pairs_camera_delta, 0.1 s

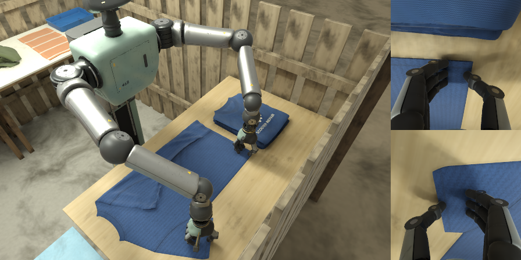R 23 413 1040, 2 69 72, -99 -8 11, 39, tips 0 -29 145, 23 27 147, 0 27 147, -23 27 146. L 244 102 1331, 2 69 72, 77 45 -46, 29, tips 0 24 145, 23 -23 146, 0 -23 146, -23 -23 147. Base. Camera 1056, -2 -69 -72

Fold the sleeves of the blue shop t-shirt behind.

R: position x=+0 y=+1 z=+1 grip=-1 thumb thumb_x=+0 thumb_y=+0 thumb_z=+0 index index_x=+0 index_y=+0 index_z=+0 middle middle_x=+0 middle_y=-1 middle_z=+0 ring ring_x=+0 ring_y=+0 ring_z=+0 | L: position x=+0 y=+1 z=+2 grip=+1 thumb thumb_x=+0 thumb_y=+0 thumb_z=+0 index index_x=+0 index_y=+0 index_z=+0 middle middle_x=+0 middle_y=+0 middle_z=+0 ring ring_x=+0 ring_y=+0 ring_z=+0 | base forward=+0 left=+0 turn_left=+0.0
